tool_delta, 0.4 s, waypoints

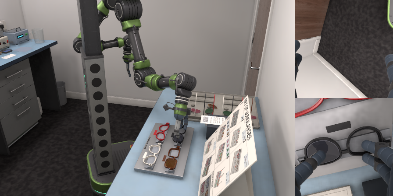R 144 707 1074, 4 100 7, 39 -8 92, 56, tips 0 -37 145, 12 35 146, -12 36 146. L -88 733 1971, 54 84 0, -84 54 -7, 126, tips 0 75 145, 12 -74 147, -12 -74 147. Base. Camera 1652, -1 44 90, 100 2 0

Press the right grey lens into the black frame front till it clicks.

R502501516499500500499t500500501i500500500m500500500 L499500500500500500500 B500500500
